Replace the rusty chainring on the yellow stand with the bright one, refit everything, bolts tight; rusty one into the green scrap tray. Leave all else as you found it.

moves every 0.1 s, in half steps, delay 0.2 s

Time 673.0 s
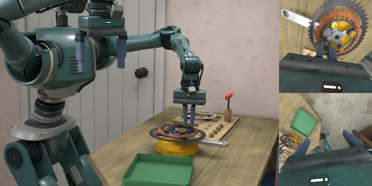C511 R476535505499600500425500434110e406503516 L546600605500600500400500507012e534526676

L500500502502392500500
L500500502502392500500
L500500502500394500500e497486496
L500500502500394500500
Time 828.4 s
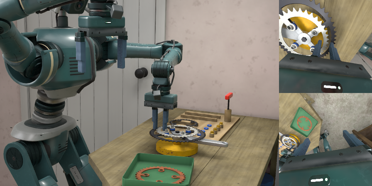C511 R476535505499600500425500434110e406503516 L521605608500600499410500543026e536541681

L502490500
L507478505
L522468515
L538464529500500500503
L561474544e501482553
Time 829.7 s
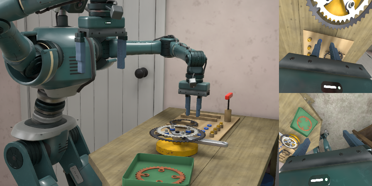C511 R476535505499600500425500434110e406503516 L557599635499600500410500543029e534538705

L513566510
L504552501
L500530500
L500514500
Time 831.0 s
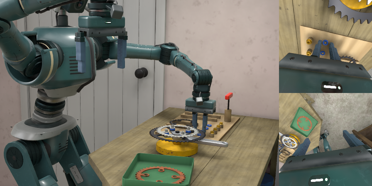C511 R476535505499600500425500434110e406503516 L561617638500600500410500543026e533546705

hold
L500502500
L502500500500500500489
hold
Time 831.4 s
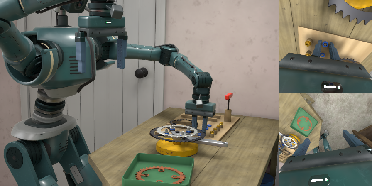C511 R476535505499600500425500434110e406503516 L561619638500600500410500543026e533547705

L500500500
hold
L498500500500500500495
hold
hold
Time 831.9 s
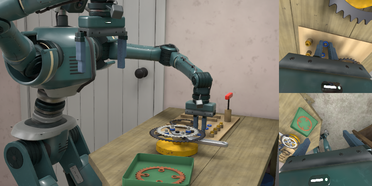C511 R476535505499600500425500434110e406503516 L561619638500600500410500543018e533547705

hold
L502494500
L502484500
L500472500e502482500
L500460500
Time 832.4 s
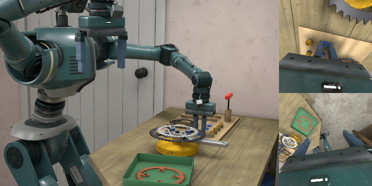C511 R476535505499600500425500434110e406503516 L562618638500600500410500543018e533547705

L500440500
L497426496
L490430481
L483442463
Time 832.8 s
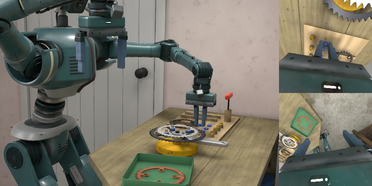C511 R476535505499600500425500434110e406503516 L562607638501600500410500543018e534542706

L470462437e508476453
L460480418
L456492407
L456498405
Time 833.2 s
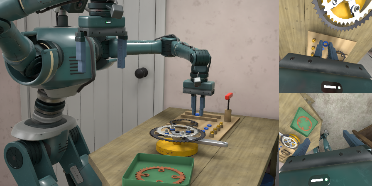C511 R476535505499600500425500434110e406503516 L555595625500600500410500543018e535536696

L460502418
L468502435
L479506457
L489510476
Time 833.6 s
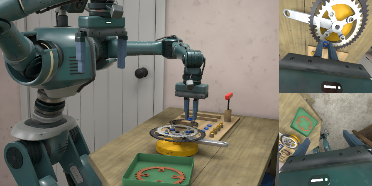C511 R476535505499600500425500434110e406503516 L547595607500600501410500543018e535537680

L497508492
hold
L500500500
hold
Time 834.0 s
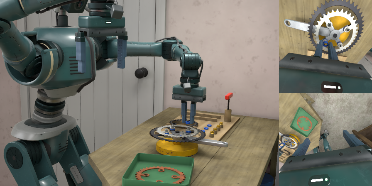C511 R476535505499600500425500434110e406503516 L546597603500600500410500543018e535538677

L500502500
L501508504
L503512506
L503514506e501502506
L503514506e501502504
L501512504e501502504
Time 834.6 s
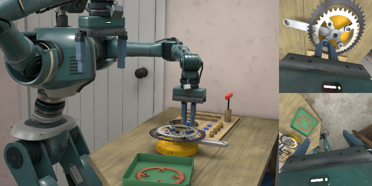C511 R476535505499600500425500434110e406503516 L546599604500600500410500543018e535539678

L500508502
L500506500
L500506500
L500508498
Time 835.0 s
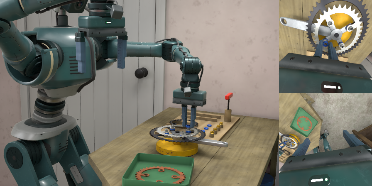C511 R476535505499600500425500434110e406503516 L546601605500600500410500543018e535539678

L500510500
L500506500
hold
hold
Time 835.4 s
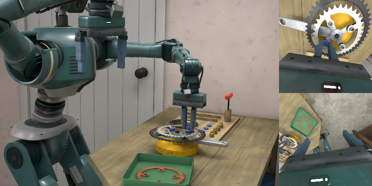C511 R476535505499600500425500434110e406503516 L546603605500600500410500543018e535540678

L500500500500500500510
L500500500500500500508
hold
hold
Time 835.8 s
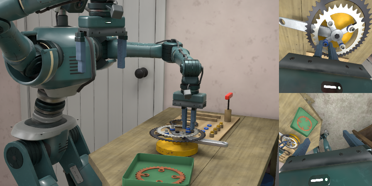C511 R476535505499600500425500434110e406503516 L546603605500600500410500543027e535540678

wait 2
L502492502
L505482509
L513474526
L522474547500500500503
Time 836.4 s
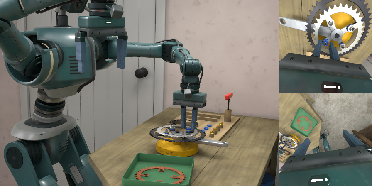C511 R476535505499600500425500434110e406503516 L547601606500600500410500543026e535539679

L533482569
L541492586e500494575
L546498595e493492582
L546502595e489494581
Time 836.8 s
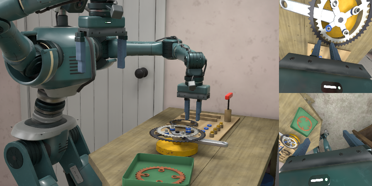C511 R476535505499600500425500433110e406503516 L552597617500600500410500543029e536538688

L544504593
L543508588
L535530573
L525546552
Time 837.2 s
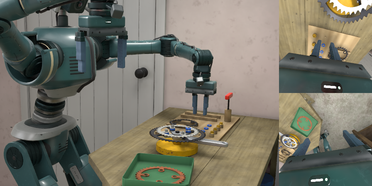C511 R476535505500600500425500433110e406503516 L562597638500600500410500543029e534537705

L514558530
L506562513
L504548503
L500528500
